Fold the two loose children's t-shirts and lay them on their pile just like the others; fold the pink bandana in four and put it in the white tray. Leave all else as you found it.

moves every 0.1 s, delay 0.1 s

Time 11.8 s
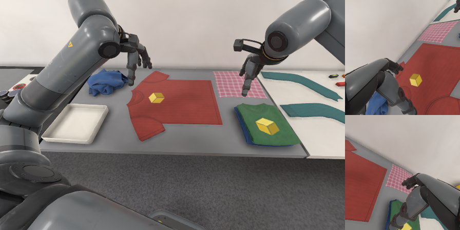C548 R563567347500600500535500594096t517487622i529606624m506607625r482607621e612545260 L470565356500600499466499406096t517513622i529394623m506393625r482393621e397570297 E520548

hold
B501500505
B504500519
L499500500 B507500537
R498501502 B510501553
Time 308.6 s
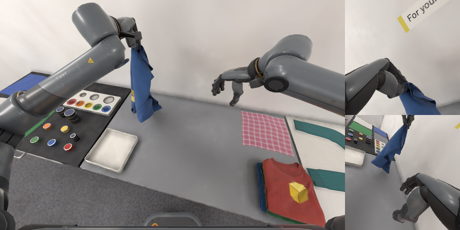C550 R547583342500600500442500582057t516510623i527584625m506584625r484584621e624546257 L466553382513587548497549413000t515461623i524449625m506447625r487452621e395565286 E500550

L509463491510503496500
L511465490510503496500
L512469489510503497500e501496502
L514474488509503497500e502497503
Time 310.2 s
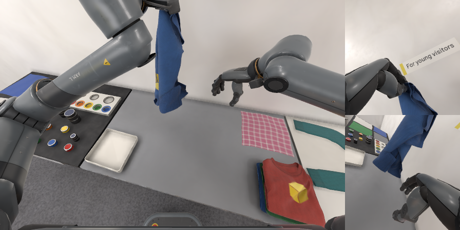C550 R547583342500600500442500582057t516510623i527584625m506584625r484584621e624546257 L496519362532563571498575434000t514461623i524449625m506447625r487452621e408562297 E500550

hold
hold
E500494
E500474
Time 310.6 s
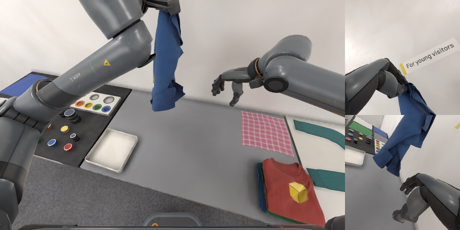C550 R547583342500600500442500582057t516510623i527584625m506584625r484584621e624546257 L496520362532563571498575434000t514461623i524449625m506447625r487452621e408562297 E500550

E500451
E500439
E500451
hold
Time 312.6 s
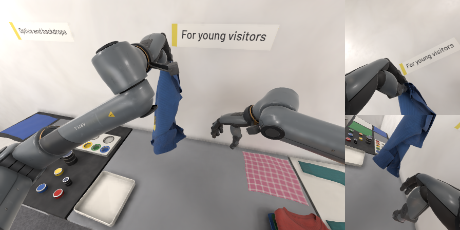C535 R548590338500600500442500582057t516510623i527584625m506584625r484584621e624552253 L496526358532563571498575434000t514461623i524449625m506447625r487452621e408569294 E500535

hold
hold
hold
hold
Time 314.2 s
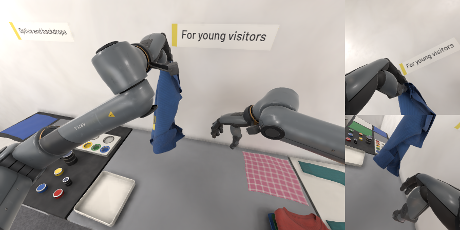C535 R548590338500600500442500582057t516510623i527584625m506584625r484584621e624552253 L496526358532563571498575434000t514461623i524449625m506447625r487452621e408569294 E500535

hold
hold
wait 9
B500500499
B494500491
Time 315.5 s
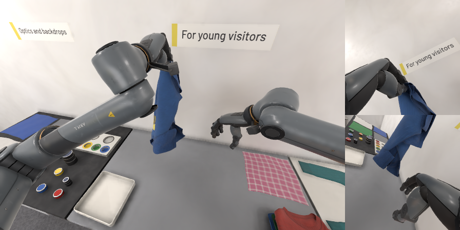C535 R548590338500600500442500582057t516510623i527584625m506584625r484584621e624552253 L496526358532563571498575434000t514461623i524449625m506447625r487452621e408569294 E500535

B484500474
R501499497 L502498497 B474501455
R503497493 B467502442
B463502438
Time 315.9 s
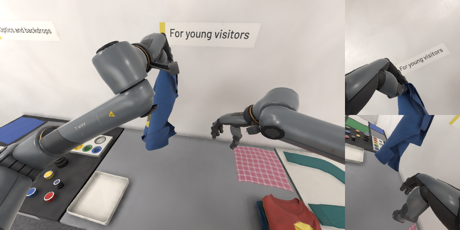C535 R548590337500600499442500582057t517510623i527584625m506584625r484584621e623552257 L497527358533563570498575433000t514461623i524449625m506447625r487452621e407569292 E500535

L502499497501500500500 B465502443
B472501454
L495502504 B482501470
L495502505
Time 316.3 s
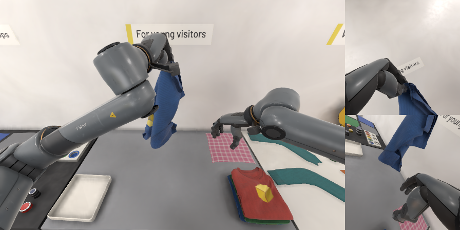C535 R548590338499600500442499582057t517510623i527584625m506584625r484584621e623552256 L497526358532562571498576435000t514461623i524449625m506447625r487452621e407569295 E500535

R498502505 L496502505
hold
hold
hold
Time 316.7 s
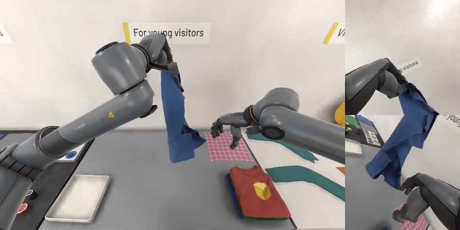C535 R548590337500600500442500582057t517510623i527584625m506584625r484584621e624552252 L496526358533563571498575434000t514461623i524449625m506447625r487452621e408569292 E500535

hold
hold
hold
hold
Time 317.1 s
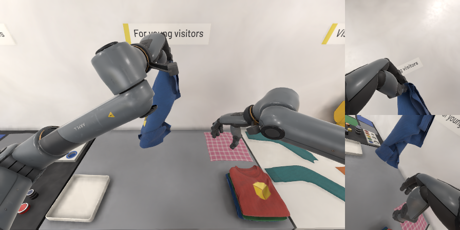C535 R548590338499600500442500582057t517510623i527584625m506584625r484584621e624552253 L496526358533563571498575434000t514461623i524449625m506447625r487452621e408569294 E500535

L500500500
hold
hold
R499500500500501501500 L500499500500499500500
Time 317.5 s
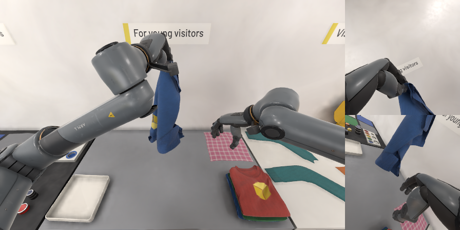C535 R548590338500600500442500582057t517510623i527584625m506584625r484584621e624552253 L496526358533563571498575434000t514461623i524449625m506447625r487452621e408569294 E500535

R498500500501503503500t500501500r500499500 L500499502500498500500
R497501500502505505500i500499500m500499500 L500499503500497500500
R496501499502507506500i500499500 L501499502500496500500
R494501499502508508500 L501498502500495500500
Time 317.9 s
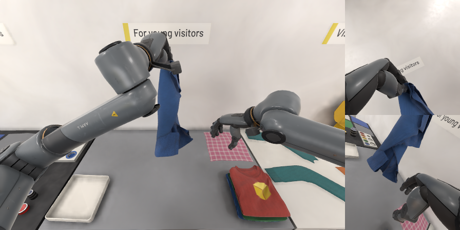C535 R546590338494600502447495585056t517511623i527583625m506583625r484583621e624552251 L496526359530563572501575434000t514461623i524449625m506447625r487452621e409569294 E500535

R493501499502509510500 L501498504500495500500
R494502500503510510500i500499500 L501498505500494500500
R494502500503510510500t500501500r500499500 L501498505500494500500
R493502499503510510500m500499500 L501498504500494500500
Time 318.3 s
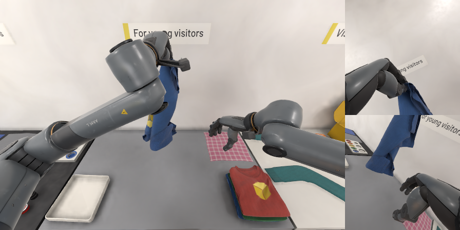C535 R543591338481598507461486591055t517511623i527582625m506583625r484583621e625552248 L496525361524563574506575434000t514461623i524449625m506447625r487452621e413567296 E500535

R493502499503510511500 L501498505500494500500
R493502499503510511500 L501497505500494500500
R492502499503510510500 L501498505500494500500
R492502499503510510500i500499500 L502498504500494500500
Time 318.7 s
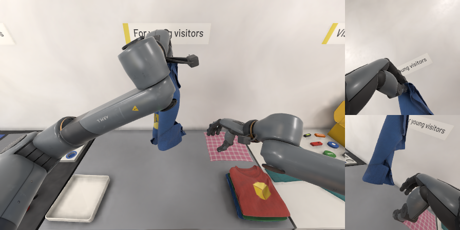C535 R539591338467593515478477595054t517512623i527582625m506582625r484582621e626556244 L497524363517563576512575435000t514461623i524449625m506447625r487452621e417565299 E500535

R493503499502510510500r500499500 L501498505500494500500
R493503499502510510500m500499500 L501497505500494500500
R492502499503510510500t500501500 L501498505500494500500
R492502499503510510500 L501498504500494500500
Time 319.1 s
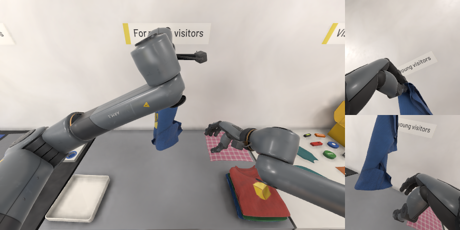C535 R536592338456587524496471596053t517512623i527581625m506582625r484582621e625568242 L497523366510563577518575436000t514461623i524449625m506447625r487452621e421562301 E500535

R492502499503510510500e492528496 L501498504500494500500
R492502499503510510500i500499500e493522497 L501498505500494500500
R492503498503510510500m500499500r500499500e490526497 L501498505500494500500
R491503498502510510500e486533496 L501498505500494500500
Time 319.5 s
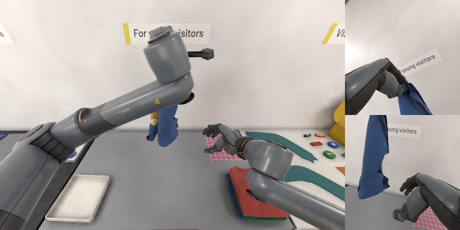C535 R532593338448578535516468593052t517512623i527581625m506581625r484581621e622581240 L497523368503563578524575438000t514461623i524449625m506447625r487452621e425560302 E500535

R491502499503510510500t500501500e483534496 L501497505501494500500
R491503499503510510500 L501498505500494500500
R491503499503510510500 L501499505500494500500
R491502499503510510500i500499500 L501498504500494500500
